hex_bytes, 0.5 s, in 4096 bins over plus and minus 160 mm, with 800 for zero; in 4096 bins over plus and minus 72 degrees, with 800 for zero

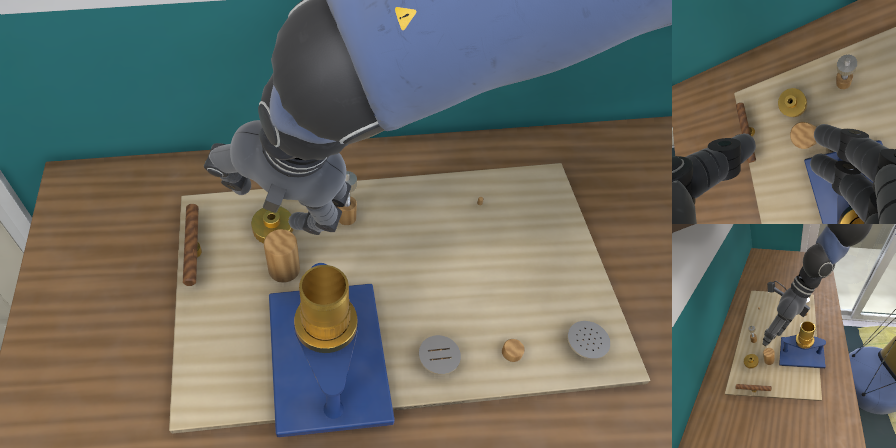R -79 573 460, -22 89 40, 92 32 -22, 53, tips 0 -39 177, 15 38 178, -15 37 178. Camera 1551, -1 81 59, 100 1 0

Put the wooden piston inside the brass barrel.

75B89CB1B8027FE36CA63800800800800800800800800800
